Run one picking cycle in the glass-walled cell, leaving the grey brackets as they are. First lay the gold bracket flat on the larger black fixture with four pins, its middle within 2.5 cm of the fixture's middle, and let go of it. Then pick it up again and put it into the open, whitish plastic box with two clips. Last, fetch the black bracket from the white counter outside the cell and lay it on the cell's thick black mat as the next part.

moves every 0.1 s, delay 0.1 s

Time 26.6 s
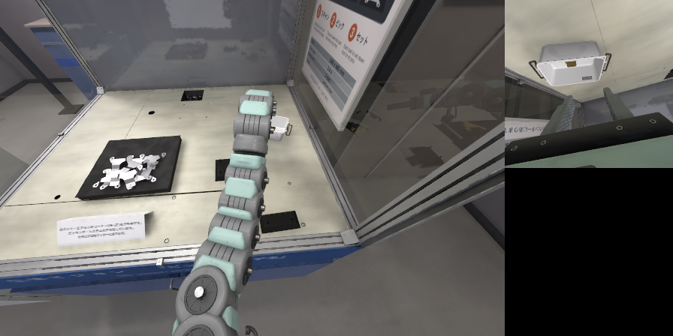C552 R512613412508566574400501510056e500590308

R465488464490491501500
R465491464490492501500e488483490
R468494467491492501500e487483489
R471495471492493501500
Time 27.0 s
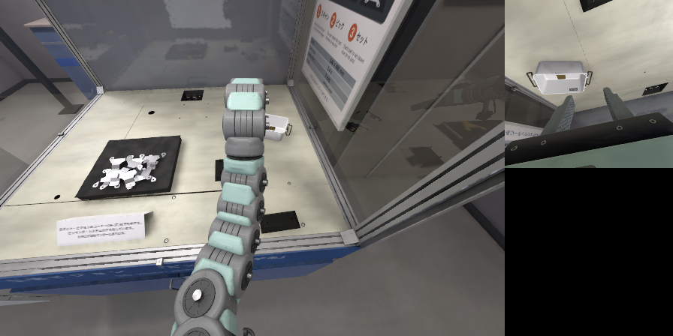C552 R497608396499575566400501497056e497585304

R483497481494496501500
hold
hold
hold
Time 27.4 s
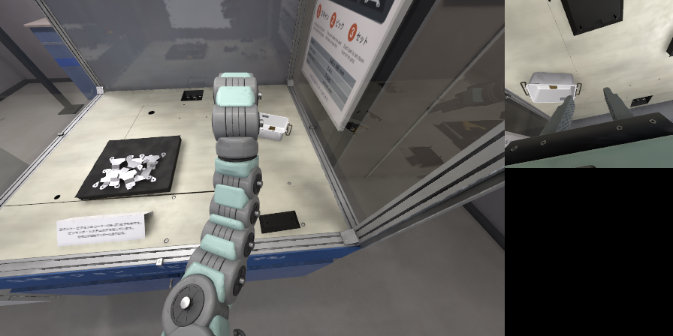C552 R491607390495579562400500492056e496584303

R500499499
B499502500
B497505500
B495508500
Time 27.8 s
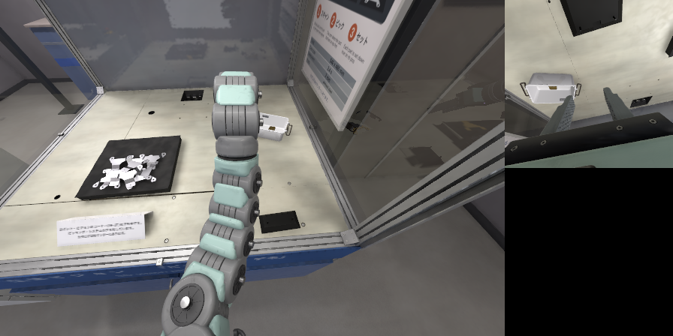C552 R491607390495579561400500492056e496583303

B493511500
B491515500
B489518500
B487522500
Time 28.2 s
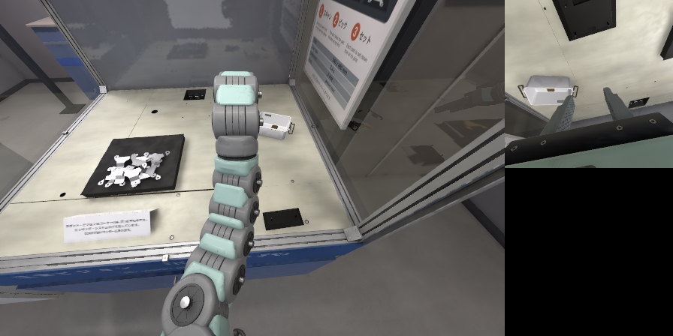C552 R491607390495579561400500492056e495583302

B485525500
B483529500
B481532500
B479534500
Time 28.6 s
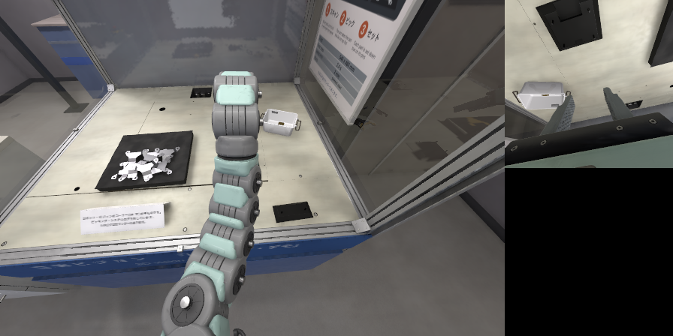C552 R491607390495579561400500492056e494583302

B478537500
B476541500
B474543500
B473545500
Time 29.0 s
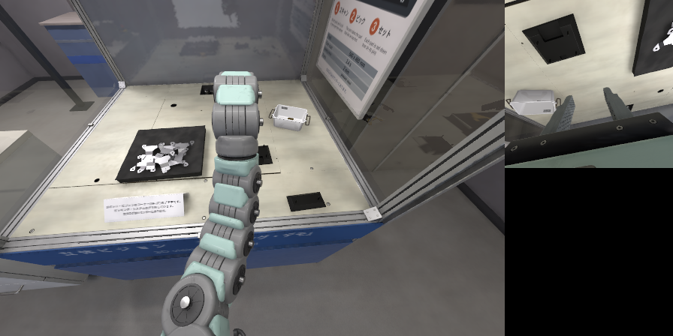C552 R491607390495579561400500492056e494583301

B471548500
B470551500
B469553500
B467554500
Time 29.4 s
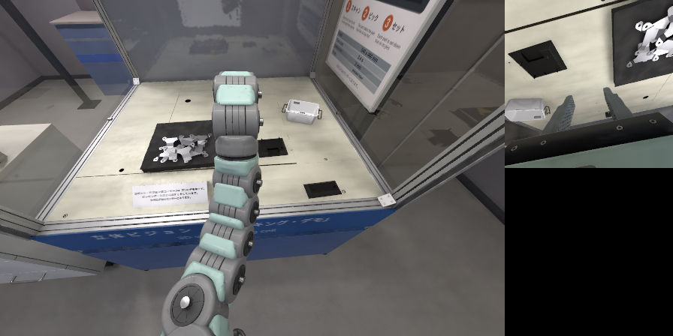C552 R491607390495579561400500492056e493583301

B466555500
B466557500
B465559500
B464560500
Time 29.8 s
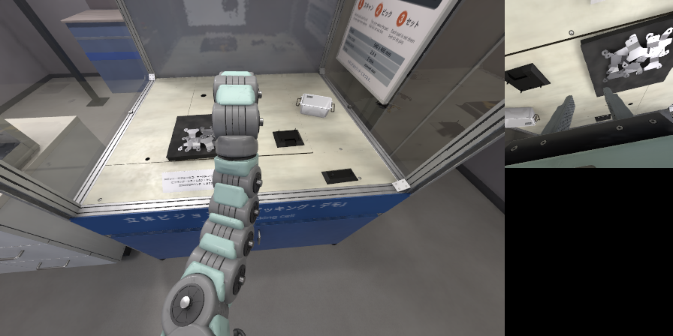C552 R491607390495579561400500492056e493583301

B463561500
B463562499
B463562499
B463562500
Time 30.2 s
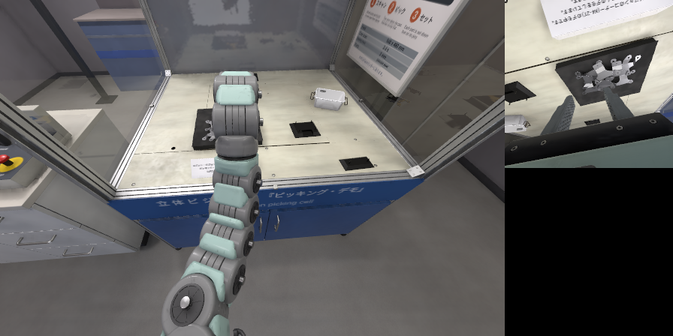C552 R491607390495579561400500492056e493583301

B463562500
B462563500
B462562500
B463561500
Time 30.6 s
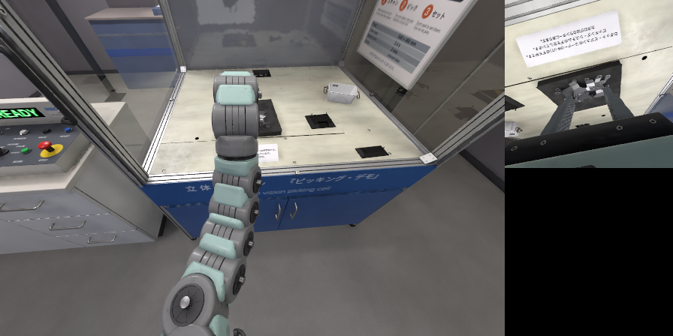C552 R491607390495579561400500492056e493583300

B464561500
B464560500
B465559500
B466558500
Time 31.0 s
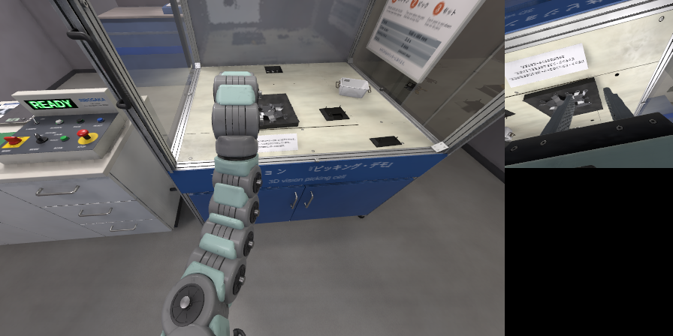C552 R491607390495579561400500492056e493583301

B466556500
B467554500
B469552500
B470550500
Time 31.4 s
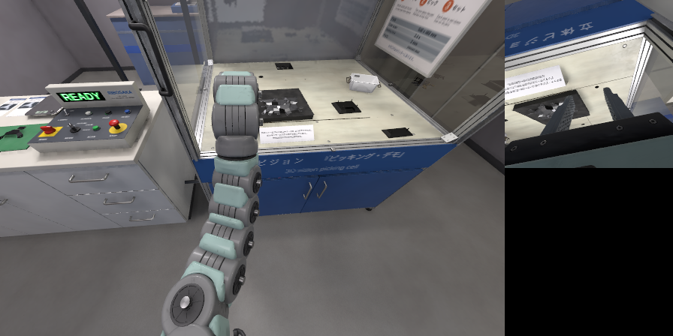C552 R491607390495579561400500492056e493583301

B471548500
B472546500
B474543500
B476540500
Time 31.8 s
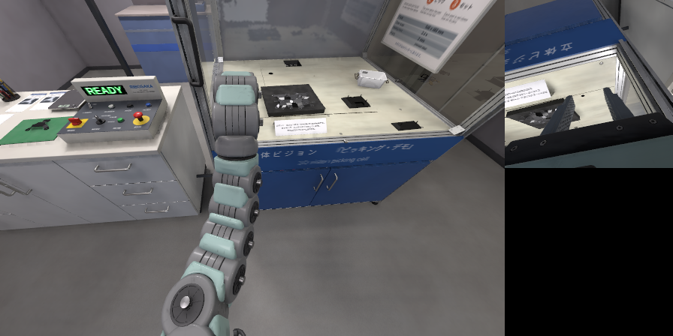C552 R491607390495579561400500492056e494583301

B478538500
B479535500
B481531500
B483528500
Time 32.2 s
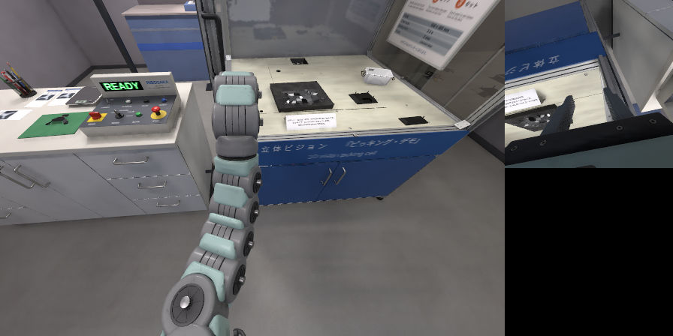C552 R491607390495579561400500492056e495583302

B485525500
B487522500
B489519500
B491515500
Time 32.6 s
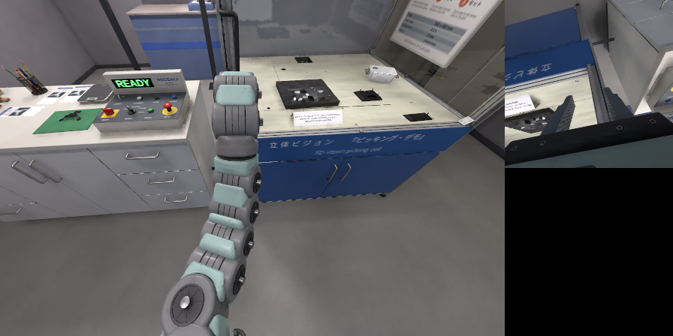C552 R491607390495579561400500492056e495583302

B493511500
B495508500
hold
B500502500
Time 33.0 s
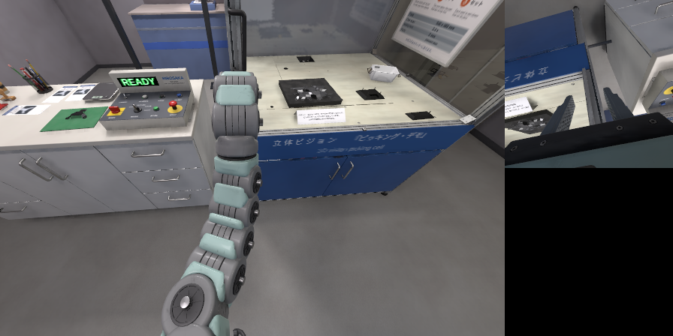C552 R491607390495579561400500492056e496583303

B502504500
B503508500
B504513500
B506518500
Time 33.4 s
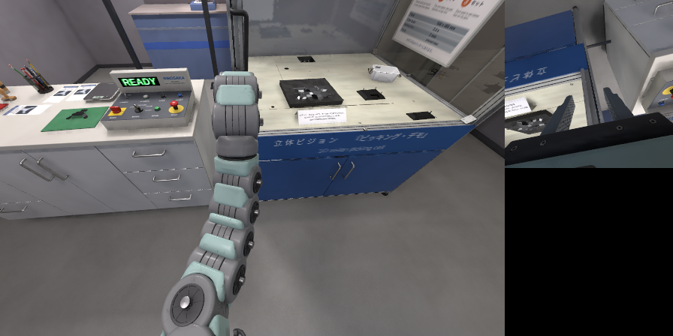C552 R491607390495579561400500492056e495583303

B508522500
B510527500
B511531499
B512534499
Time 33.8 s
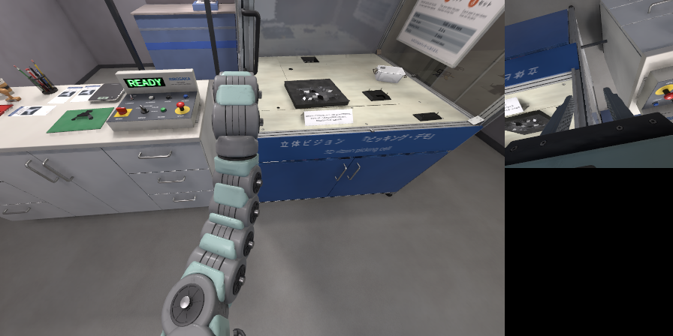C552 R491607390495579561400500492056e494583303

B513538500
B515542500
B517546500
B518549500
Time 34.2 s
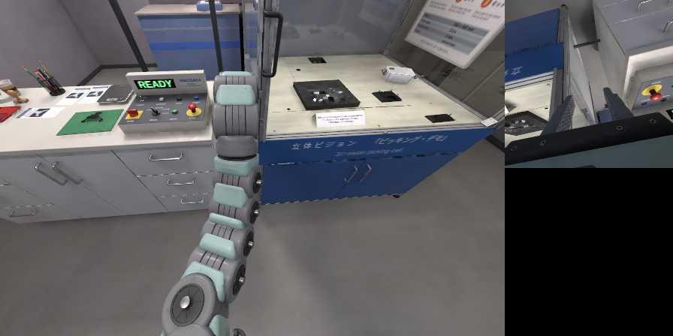C552 R491607390495579561400500492056e493583304

B518552500
B519555500
B521557500
B522559500
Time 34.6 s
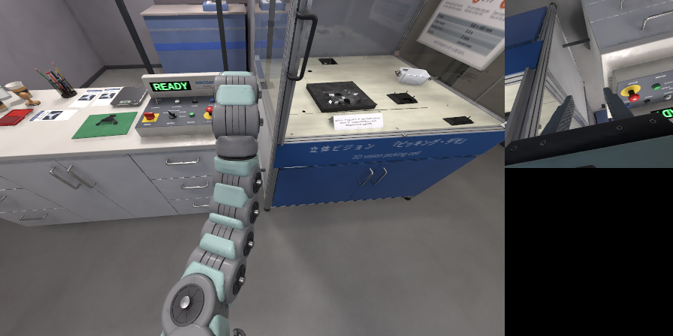C552 R491607390495579561400500492056e493583304

B522562499
B522564499
B523565500
B524566500
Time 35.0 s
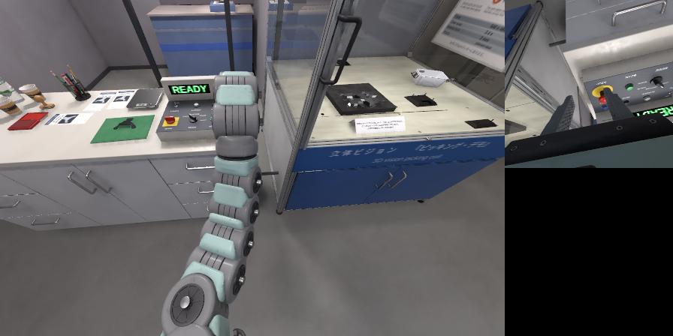C552 R491607390495579561400500492056e492583304

B524567500
B524567500
B525568500
B525568499
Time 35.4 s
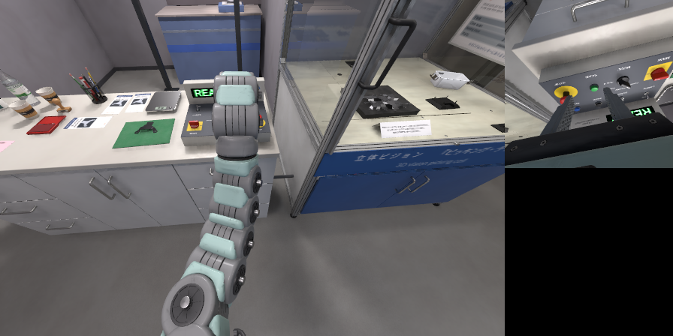C552 R491607390495579561400500492056e492583304

B524568499
B524567500
B524566500
B523564500
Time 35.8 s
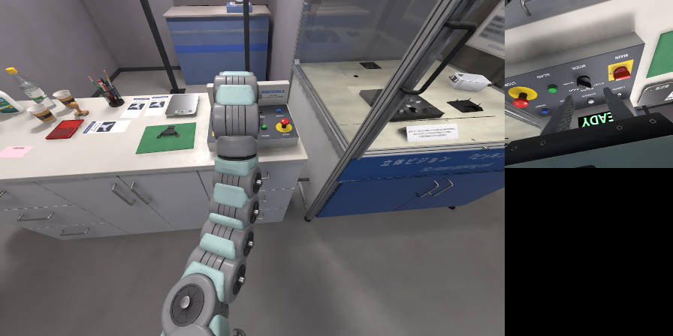C552 R491607390495579561400500492056e492583304

B522563500
B522561500
B521559499
B520557499
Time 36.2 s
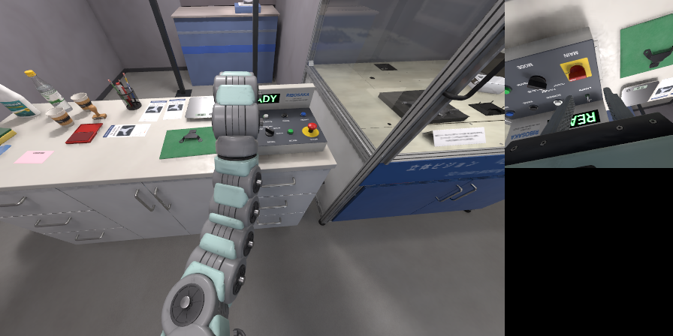C552 R491607390495579561400500492056e493583304

B520555500
B519551500
B517548500
B516545500
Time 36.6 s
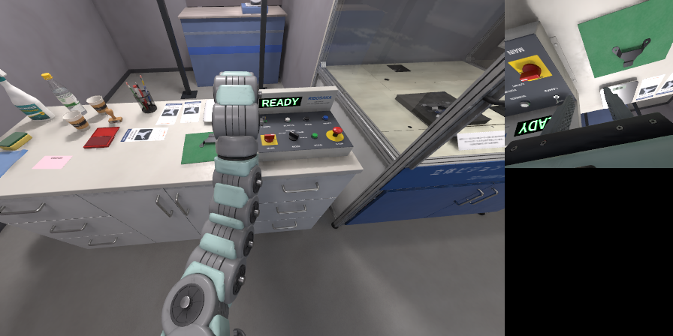C552 R491607390495579561400500492056e493583303

B515541500
B513537500
B512534500
B511530500
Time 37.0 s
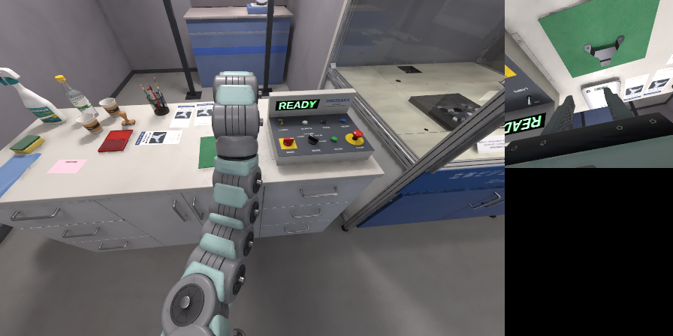C552 R491607390495579561400500492056e494583303

B509525500
B507521500
B506517499
B505512500
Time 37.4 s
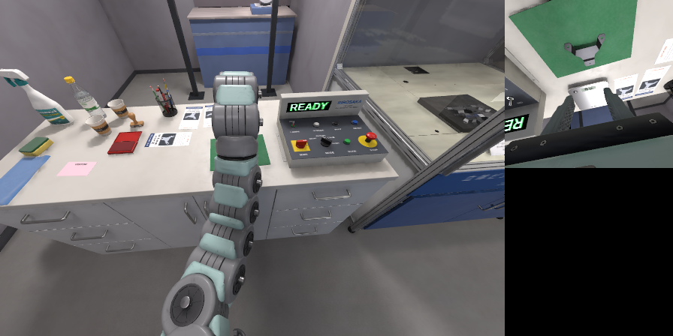C552 R491607390495579561400500492056e495583303

B503507500
hold
hold
hold
